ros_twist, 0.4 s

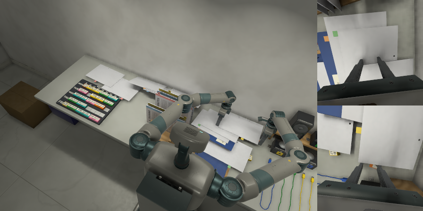R 693 -383 36, -12 0 -99, 99 -3 -12, 54. L 703 -63 32, -12 1 -99, 99 -3 -12, 54. Base. Camera -366 -103 1387, 56 30 -77, 49 -87 2

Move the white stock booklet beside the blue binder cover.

right_twist: {linear: {x: 0.001, y: 0.001, z: 0.032}, angular: {x: 0.00, y: 0.00, z: 0.00}}
right_gripper: {position: 0.054}
left_twist: {linear: {x: 0.002, y: 0.000, z: 0.031}, angular: {x: 0.00, y: 0.00, z: 0.00}}
left_gripper: {position: 0.054}
cmd_vel: {linear: {x: 0.000, y: 0.000}, angular: {z: 0.000}}
